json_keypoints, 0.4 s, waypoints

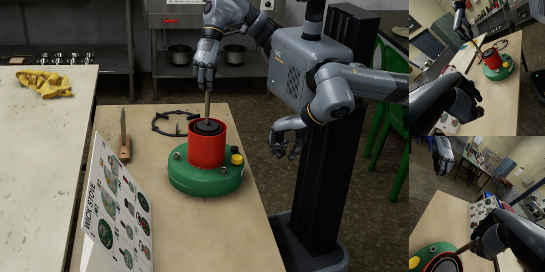R 474 113 368, -1 -1 -100, 67 74 -1, 6, tips 16 34 123, 24 55 125, 6 57 125, -13 42 57. L 401 452 315, 1 0 -100, -51 86 -1, 10, tips 16 -34 124, 25 -60 125, 6 -59 125, -13 -40 66. Camera 1021 1336 976, -35 -79 -51, -92 38 4
{"right": {"points": [474.8, 114.4, 488.1, 465.2, 103.5, 368.3, 482.5, 122.4, 367.9], "thumb": [16.2, 34.0, 123.5], "index": [24.2, 55.3, 125.2], "middle": [5.6, 56.9, 124.8], "ring": [-13.5, 41.8, 57.1]}, "left": {"points": [399.2, 452.5, 435.4, 393.3, 464.9, 315.3, 408.5, 439.5, 315.6], "thumb": [16.3, -33.6, 123.8], "index": [24.7, -59.9, 124.7], "middle": [5.6, -59.5, 124.8], "ring": [-13.1, -40.4, 66.3]}}

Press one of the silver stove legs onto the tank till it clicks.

{"right": {"points": [433.5, 162.0, 416.9, 425.7, 153.3, 297.1, 438.7, 168.4, 296.8], "thumb": [18.4, 50.4, 118.0], "index": [23.3, 46.7, 121.3], "middle": [5.6, 49.0, 121.3], "ring": [-13.2, 41.0, 57.5]}, "left": {"points": [399.1, 452.7, 435.1, 393.2, 465.1, 315.0, 408.4, 439.7, 315.3], "thumb": [16.4, -33.5, 123.8], "index": [24.3, -59.7, 124.7], "middle": [5.6, -59.0, 124.4], "ring": [-13.3, -40.3, 66.4]}}
